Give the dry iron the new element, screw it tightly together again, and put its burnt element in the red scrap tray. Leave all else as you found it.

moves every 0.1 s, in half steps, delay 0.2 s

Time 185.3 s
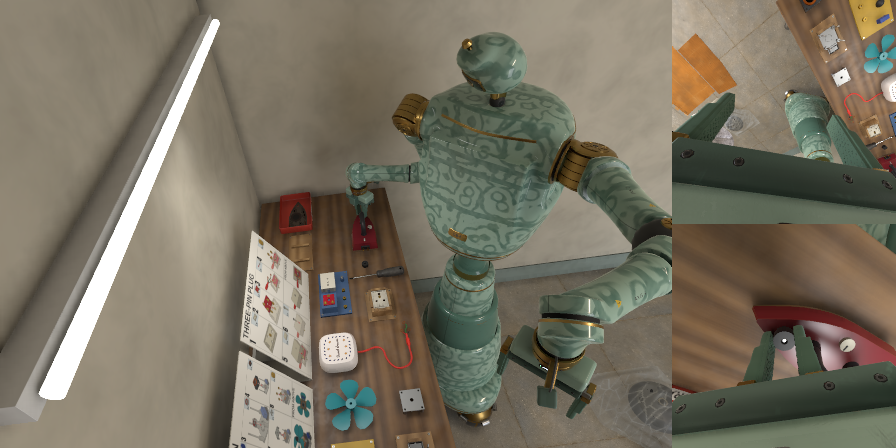C543 R493784564500600500575500434034e564723553 L567682329500600499425501566110e625639371

R499500502500392500500
R499498502500388500500e498468563
R500498500499386497500
R500498500499388497500e489466560
R500500500498388499500
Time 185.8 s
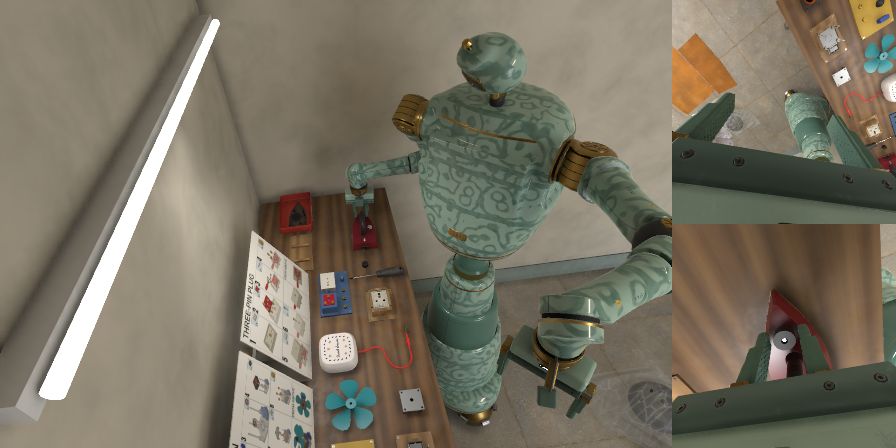C543 R493784564500600501599500517034e564715568 L567682329500600499425501566110e625639371

R500500500498396499500e486466548
R499498502500434500500
R500498500500476500500
hold
hold
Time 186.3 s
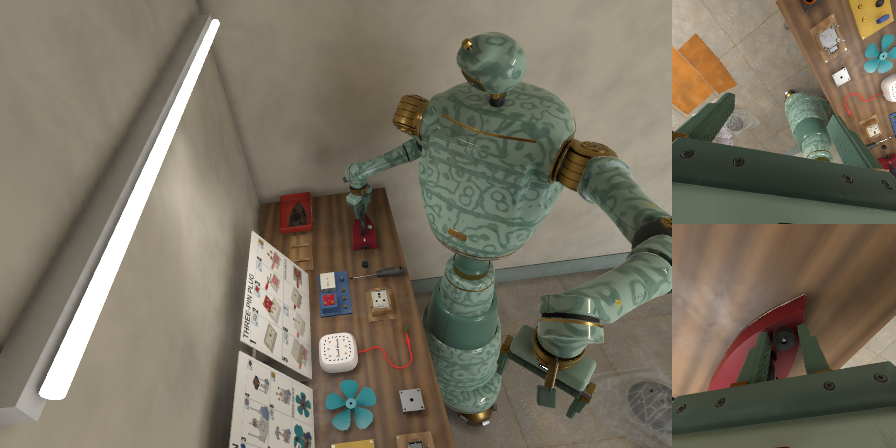C543 R493784564500600500563500577034e561709578 L567682329500600499425501566110e625639371

hold
R499500502500548500479
R500500500499594502500e515532454
R501500498499612502500
R501500498499612502500e512538438
R501500498501614503500
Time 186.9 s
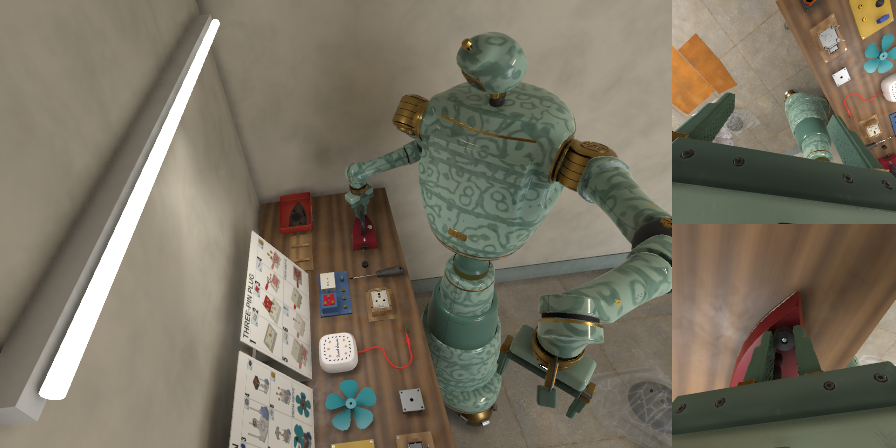C543 R493784564500600500590500543023e563714571 L567682329500600499425501566110e625639371

R501500498501614503500e504536431
R499500497499614502500
R499500497499606502500
R499500497499566502500
R498500499499518502511
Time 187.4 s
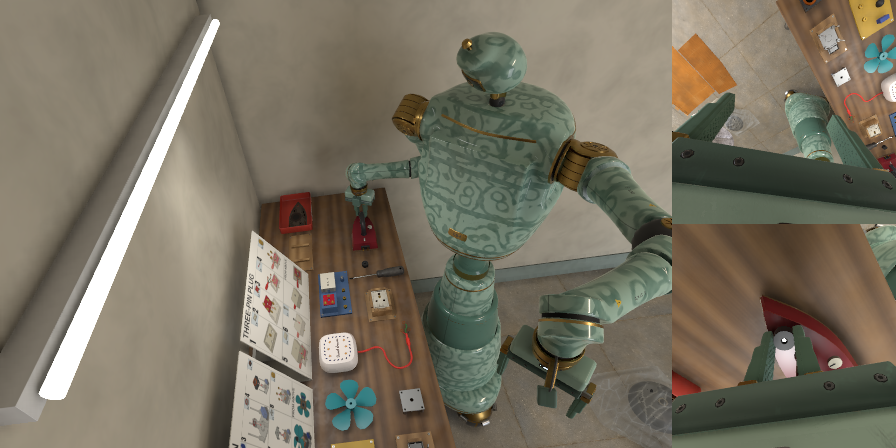C543 R493784564500600500583500444023e564722555 L567682329500600499425501566110e625639371

R498500499499458502500e504492518
R498500499500412500500
R499500502500392500500
R499500502500386500500e499466566
R500498500498386499500
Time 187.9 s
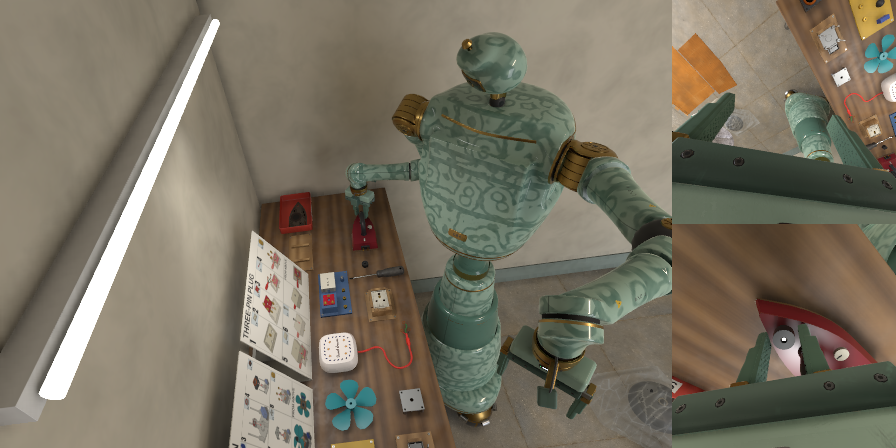C543 R493784564500600501594500465034e564719562 L567682329500600500425501566110e625639371

R500498500499386497500e489466558
R499498502499388497500
R499500502498396499500
R500500500500434500500e491478529
R500500500500484500479
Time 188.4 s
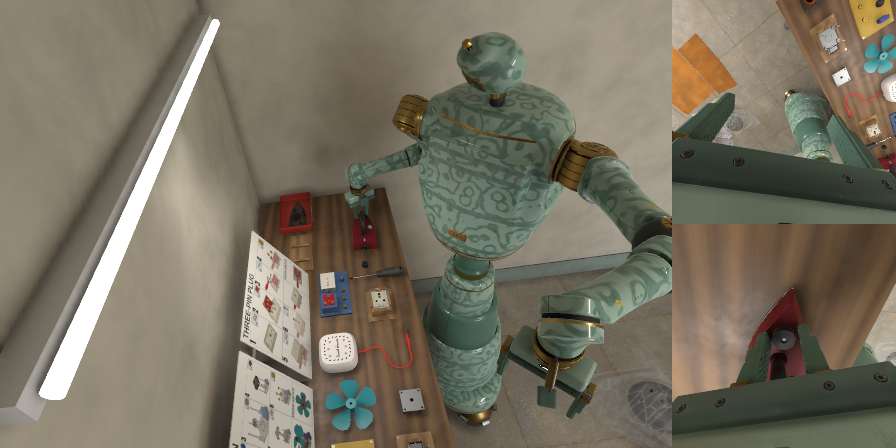C543 R493784564500600500577499563034e561709578 L567682329500600499425501566110e625639371

R501498498500544500500
R502498501499590502500e516530457
R500498500499610502500
R500500500501614503500e512538438
R500500500501614503500
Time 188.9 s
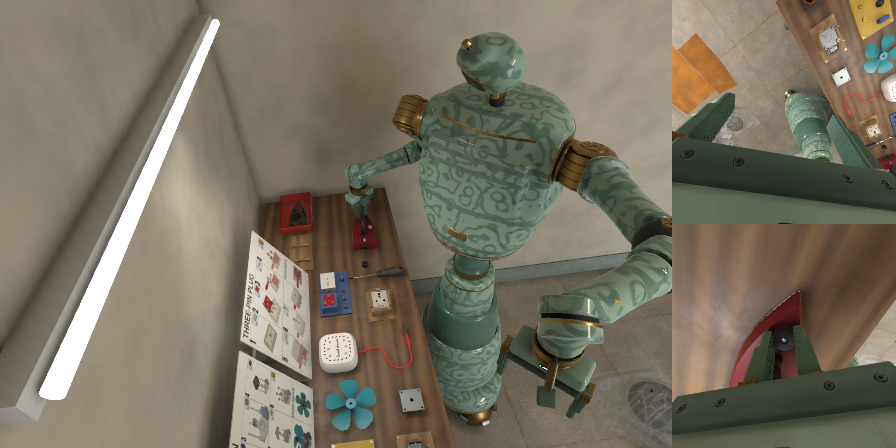C543 R493784564500600500590500543023e563713571 L567682329500600499425501566110e625639371

R501500498499614502500e506536432
R499500497499614502500
R499500497499606502500
R499500497499566502500e495520456
R498500499499518502511
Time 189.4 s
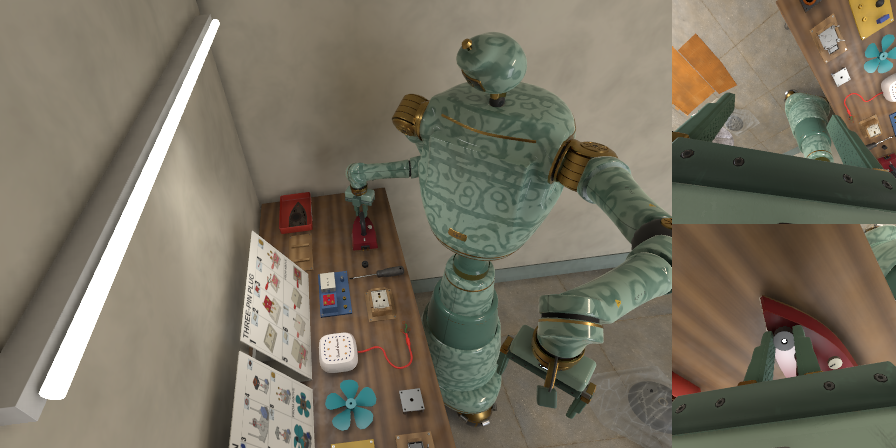C543 R493784564501600500583500444023e564722555 L567682329500600499425501566110e625639371

R498500499499458502500
R498500499500412500500
R499498502500392500500e502468563
R499498502500388500500
R500498500500386500500e496466563
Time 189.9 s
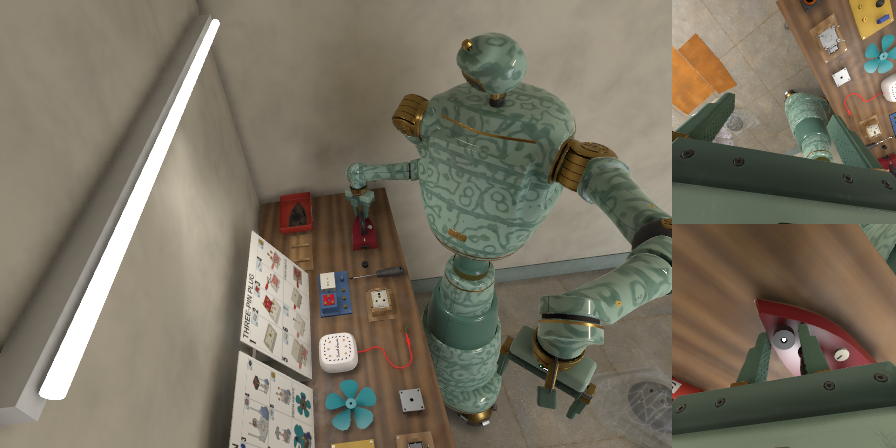C543 R493785564501600500594500465034e564719562 L567682329500600499425501566110e625639371

R500500500498386499500
R500500500499386497500e486464556
R499500502499396497500
R499498502498434499500
R502498501500482500479
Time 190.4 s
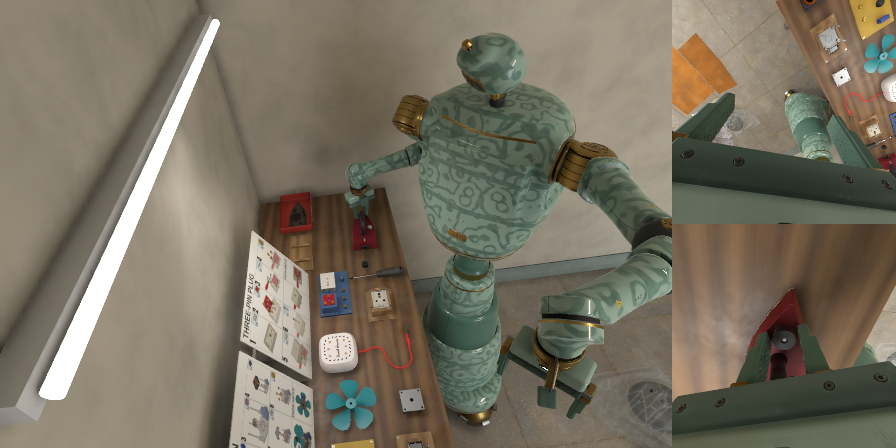C543 R493785564500600501578499563034e561710577 L567682329500600499425501566110e625639371

R503498499499544502500e512518474
R500500500499590502500
R501500498499610502500e514538444
R501500498501614503500
R499500497501614503500e509538435
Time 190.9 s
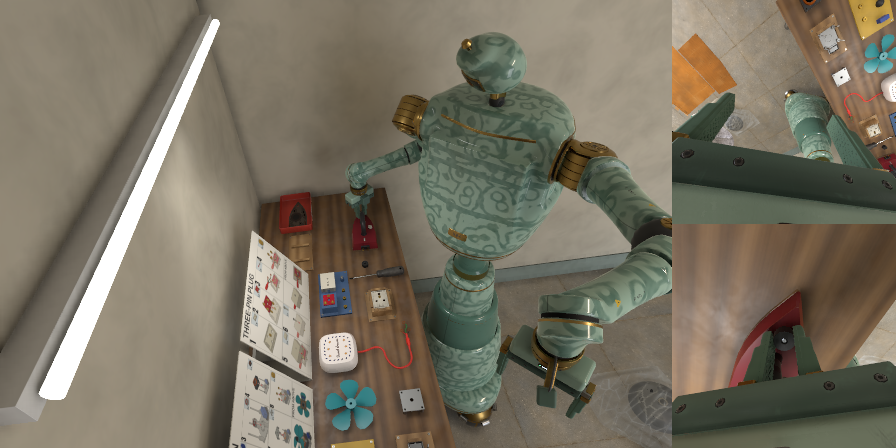C543 R494784564500600500594500534023e563713572 L567682329500600499425501566110e625639371

R499500497499614502500
R499500497499614502500e499534429
R499500497499608502500
R499500497499570502500
R498500499499520502511
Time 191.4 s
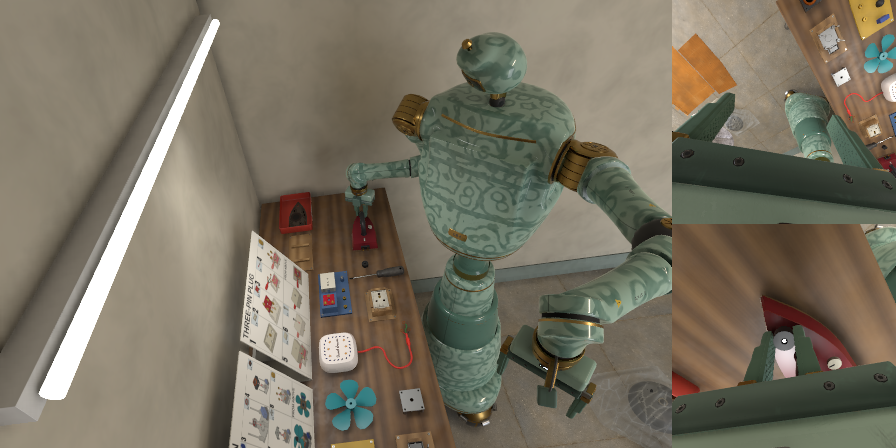C543 R494784564500600500584500445023e564722555 L567682329500600499425501566110e625639371

R498500499500460500500
R499500502500412500500e503478550
R499500502498390499500
R499500502498386499500
R500498500500388500500e494466562
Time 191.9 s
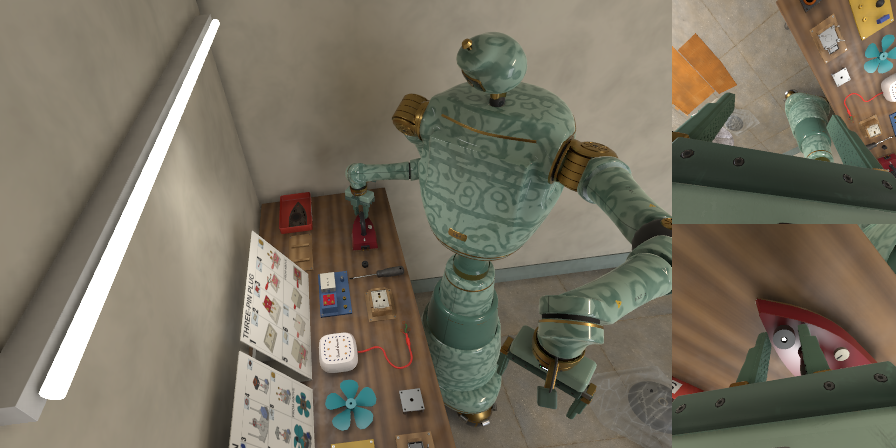C543 R493785564500600500597500475034e564719562 L567682329500600499425501566110e625639371

R500498500500388500500
R500498500499388497500e486466555
R500500500499394497500
R500500500498434499500
R500498500500484500479
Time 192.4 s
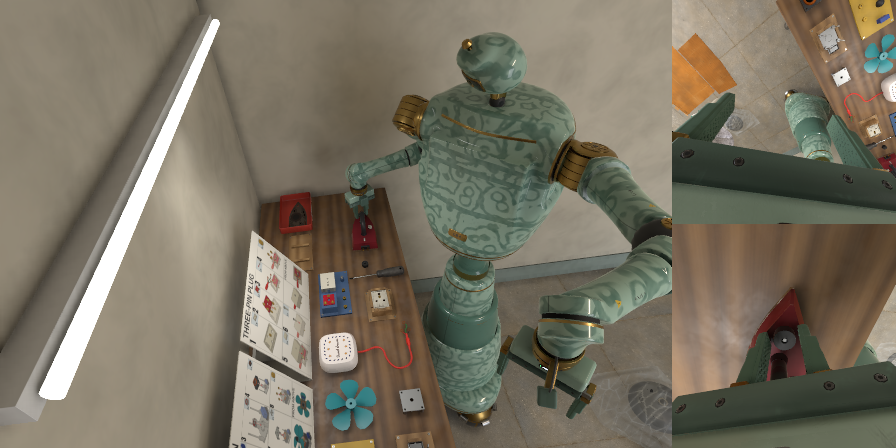C543 R493784564500600500578499563034e561710578 L567682329500600499425501566110e625639371

R500498500499542502500e511516476
R500500500499588502500
R500500500499610502500e516538444
R500500500501616503500
R501500498501616503500e509538435
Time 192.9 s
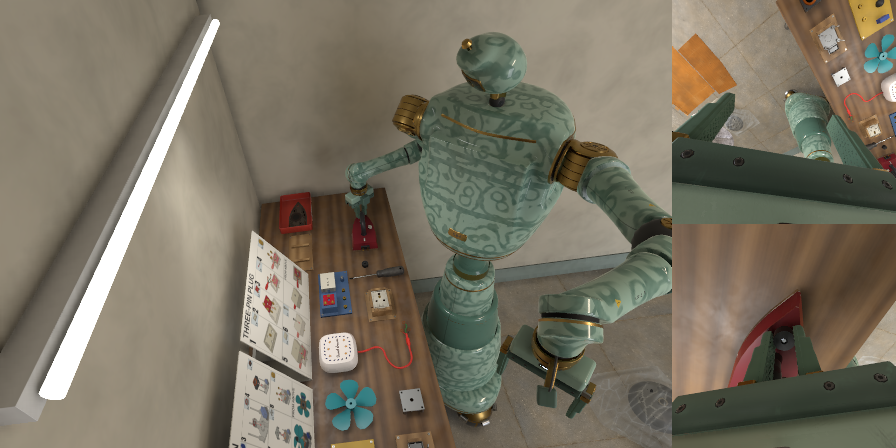C543 R493784564500600500590500544023e563713572 L567682329500600499425501566110e625639371

R499500497499614502500
R499500497499614502500e499534429
R499500497499606502500
R499500497499568502500
R498500499500520500511
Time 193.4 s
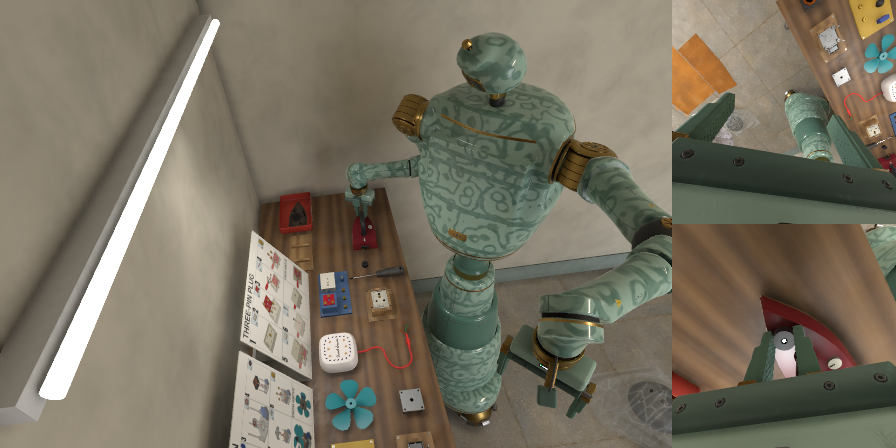C543 R493784564500600500583500445023e564722555 L567682329500600499425501566110e625639371

R498500499500460500500
R499500502500412500500e505478551
R499500502500390500500
R500498500498386499500e498466563
R500498500498388499500
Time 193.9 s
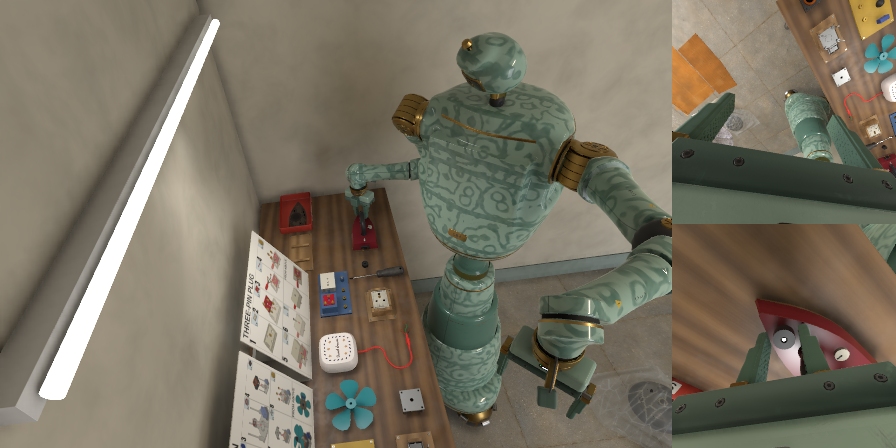C543 R493785564500600501594500465034e564719562 L567682329500600499425501566110e625639371

R500500500498388499500e491464559
R500500500499388497500
R500498500501394498500e484466549
R499498502500434500500
R499500502497476501500
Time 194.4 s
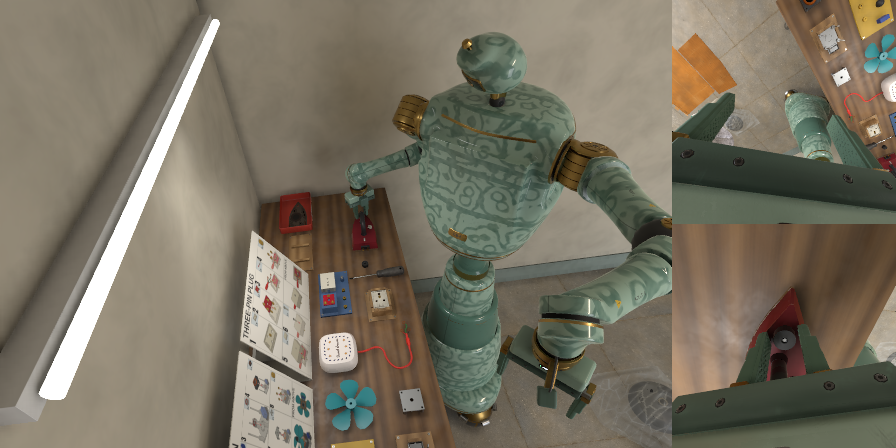C543 R493785564501600501578499563034e561709578 L567682329500600499425501566110e625639371

R502500501
R500498500500500500500
R500498500
R500500500
hold
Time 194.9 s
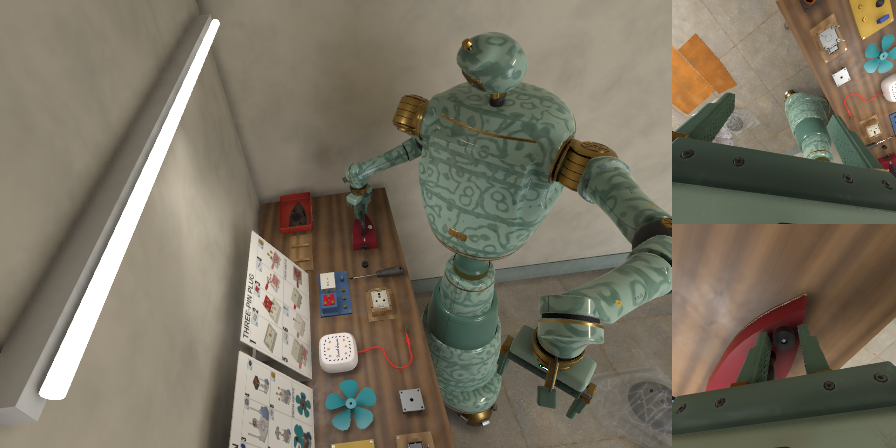C543 R493784564500600500563500577034e561708579 L567682329500600499425501566110e625639371

hold
R500500500500548500479e509518476
R500500500499594502500
R501500498499612502500e516538444
R501500498501614503500
R501500498501614503500e509538435
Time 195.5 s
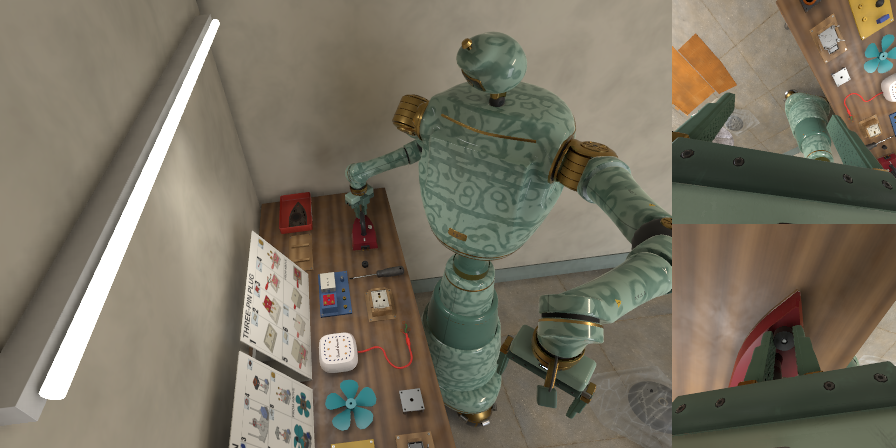C543 R493785564500600500594500534022e563713572 L567682329500600499425501566110e625639371

R499500497499612502500
R499500497499612502500e500534432
R499500497501606503500
R499500497501568503500
R498500499501518503511
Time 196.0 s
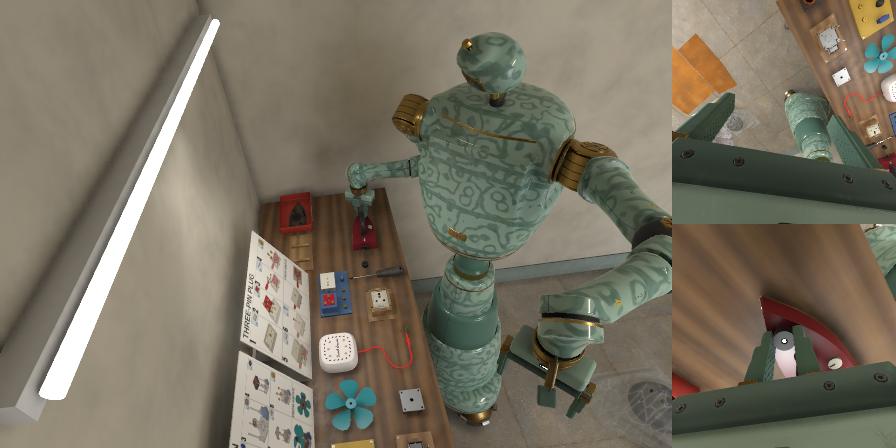C543 R494785564501600500583499444022e564722555 L567682329500600499425501566110e625639371

R496500499499456502500
R497500501500410500500e505478551
R501500503500392500500
R501498503500388500500
R500498500500386500500e494464562
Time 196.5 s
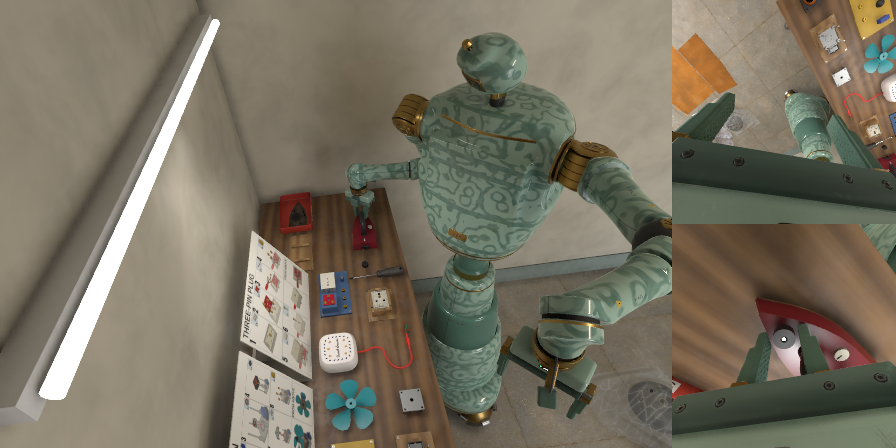C543 R493785564500600500594500465033e564719562 L567682329500600500425501566110e625639371

R500498500499386497500
R500500500499388497500e484466554
R500500500498394499500
R500498500500434500500
R500498500500484500479
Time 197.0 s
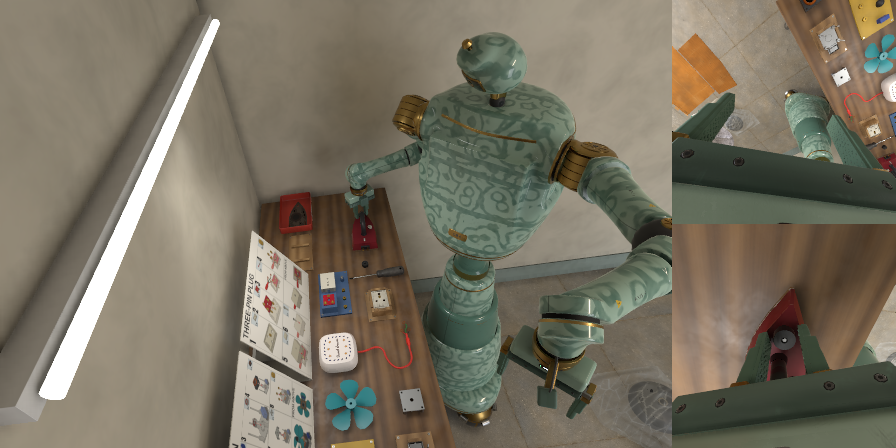C543 R494785564500600500577500563033e561709578 L567682329500600499425501566110e625639371

R500500500500544500500e509518476
R500500500499590502500
R500500500499610502500e517538442
R500500500499614502500
R498500499501614503500e508536437
